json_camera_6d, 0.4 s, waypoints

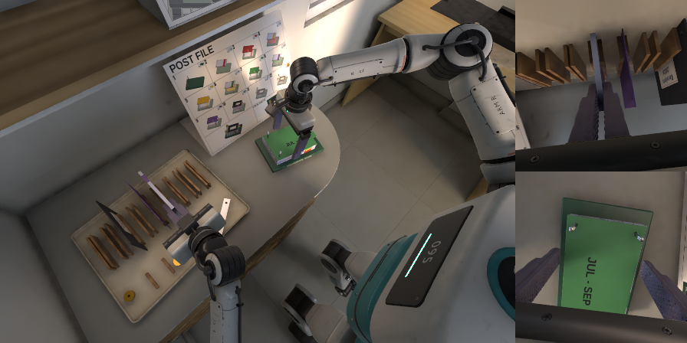R 93 -102 766, -5 45 89, -45 -81 38, 117. L -228 91 619, -65 -32 69, -69 63 -35, 8. Camera 1507, 5 -45 -89
{"right": {"position": [0.093, -0.102, 0.766], "rotation": [-0.892, 0.380, -0.243, -0.449, -0.807, 0.384], "gripper": 0.117}, "left": {"position": [-0.228, 0.091, 0.619], "rotation": [0.322, 0.705, 0.632, -0.689, 0.632, -0.354], "gripper": 0.008}}

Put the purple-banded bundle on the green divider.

{"right": {"position": [0.088, -0.115, 0.715], "rotation": [-0.844, 0.457, -0.280, -0.533, -0.765, 0.360], "gripper": 0.117}, "left": {"position": [-0.215, 0.075, 0.565], "rotation": [0.323, 0.702, 0.635, -0.689, 0.634, -0.351], "gripper": 0.000}}
